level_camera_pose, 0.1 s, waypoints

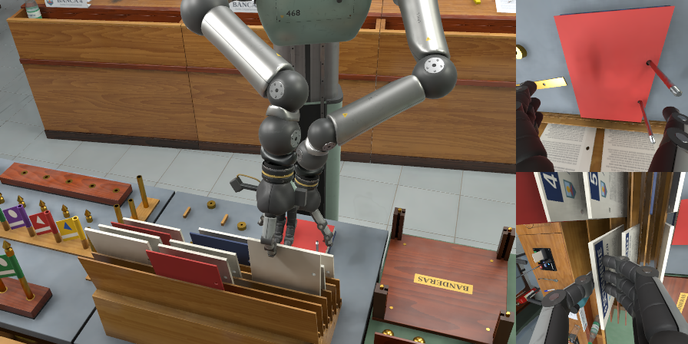R -20 835 814, -9 96 -27, 32 29 90, 2, tips 0 -12 144, 23 8 146, 0 8 145, -23 9 146. L 32 1079 1100, -20 97 -13, 89 12 -44, 126, tips 0 92 133, 23 -90 136, 0 -90 136, -23 -90 136. Base. Camera 1165, -4 62 78, 100 6 0
R495709453491596473532529590002t500500500i500500500m500500500r500500500 L508770525480597487589512456126t500500500i500500500m500500500r500500500 B500500500

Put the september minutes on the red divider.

R497688460490595471532530590000t500521488i500489495m500489496r500488494 L506749526457585469579518441126m500498499
